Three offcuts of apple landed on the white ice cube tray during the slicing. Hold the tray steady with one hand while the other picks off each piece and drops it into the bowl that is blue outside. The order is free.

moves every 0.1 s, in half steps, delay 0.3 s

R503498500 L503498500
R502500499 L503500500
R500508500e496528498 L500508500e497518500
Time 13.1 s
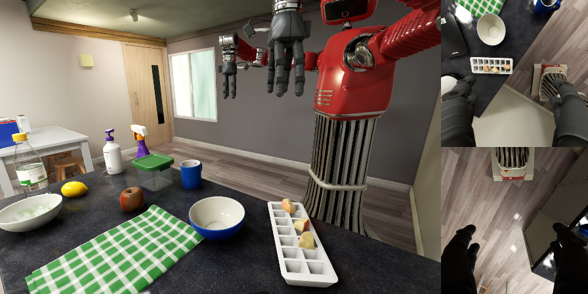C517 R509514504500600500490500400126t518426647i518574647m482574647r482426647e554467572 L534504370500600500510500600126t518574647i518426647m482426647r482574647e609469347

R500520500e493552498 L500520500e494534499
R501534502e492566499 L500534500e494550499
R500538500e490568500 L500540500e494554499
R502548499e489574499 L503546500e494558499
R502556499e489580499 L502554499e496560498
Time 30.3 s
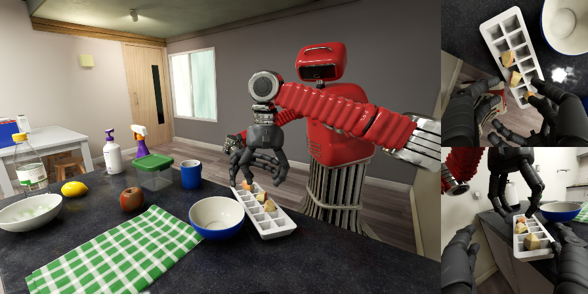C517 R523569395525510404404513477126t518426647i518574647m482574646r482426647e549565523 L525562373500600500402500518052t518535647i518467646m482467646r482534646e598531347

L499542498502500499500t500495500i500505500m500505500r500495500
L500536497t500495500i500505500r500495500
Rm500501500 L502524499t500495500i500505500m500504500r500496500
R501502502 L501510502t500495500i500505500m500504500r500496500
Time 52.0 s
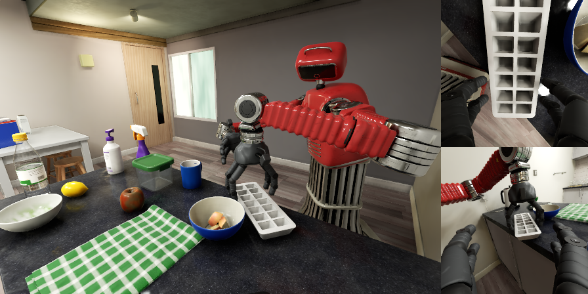C517 R516560421525510404404514477126t518426647i518574647m482574647r482426647e542563549 L518576378500600500403500475088t518551647i518448647m482448647r482553647e592534348

Lt500499500i500511500m500510500r500490500
Lt500493501i500516500m500514500r500485500
hold
Li500512500
hold
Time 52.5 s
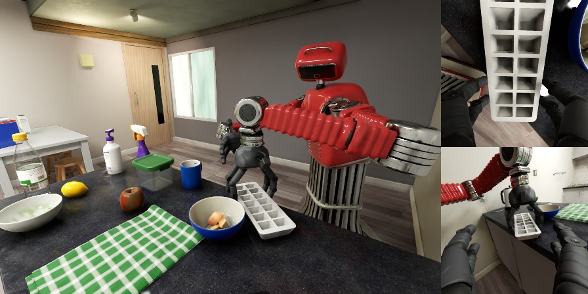C517 R516560422525510404404514477126t518426647i518574647m482574647r482426647e542563549 L518577378500600500403500475085t518553647i518452647m482451647r482551646e593534348

hold
L506496492500502500500
L515496480500506500500
L523496465500512500500
L532498453500516500500
L537498444500520500500
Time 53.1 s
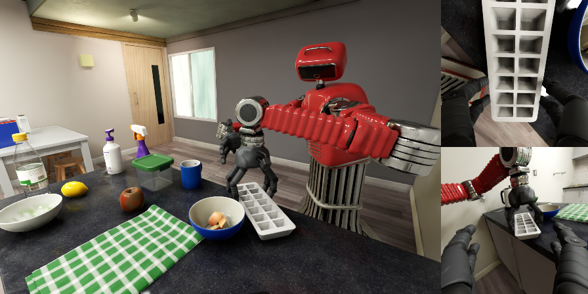C517 R516560422525510404404514477126t518426647i518574647m482574647r482426647e542563549 L519577377500600500403500477084t518552647i518452647m482452647r482551646e594533348

L542496440500522500500
L540498439500522500500e550488495
L540498439500522500500
L539496443500520500500
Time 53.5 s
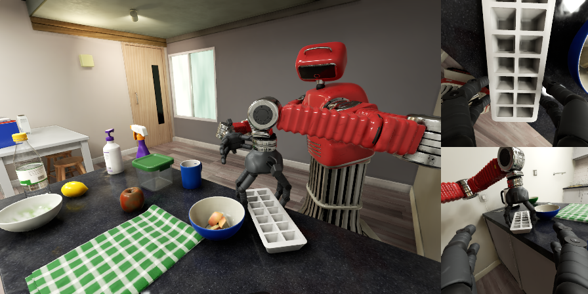C517 R516560422525510404404514477126t518426647i518574647m482574647r482426647e542563549 L526577366500600500400500491084t518552647i518452647m482452647r482551646e605529346

L537496447500518500500
L528498462500514500500
L520498474500508500500
L510496487499504498500
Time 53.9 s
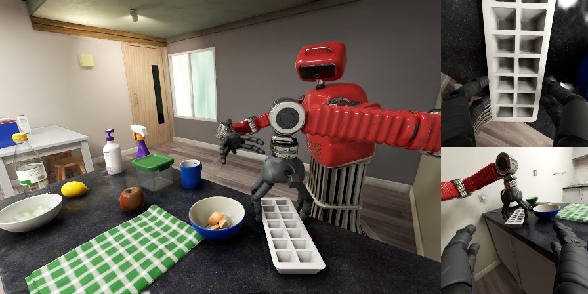C517 R516560422525510404404514477126t518426647i518574647m482574647r482426647e542563549 L534577353500600500400500506084t518552647i518452647m482452647r482551646e615527346

hold
L500498500500500500500
L501498502
hold
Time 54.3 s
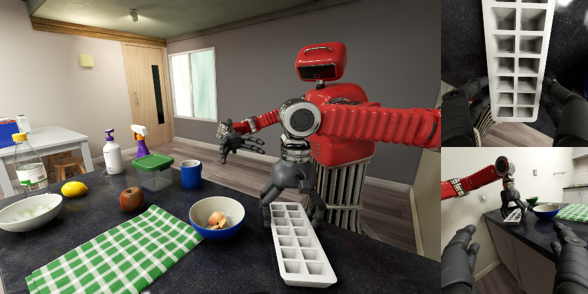C517 R516560422525510404404514477126t518426647i518574647m482574647r482426647e542563549 L536577350500600500401500510084t518552647i518452647m482452647r482551646e618526346

Lt500496500i500509500m500508500r500489500
Lt500499500i500503500m500503500r500496500
Lt500501500i500499500m500499500r500501500
hold
Lt500501500i500499500m500499500r500501500
Lt500501500m500499500
Lt500503500i500497500m500497500r500503500
Lt500506500i500492500m500492500r500506500
Lt500508499i500489500m500489500r500509500
Lt500510500i500488500m500488500r500510501
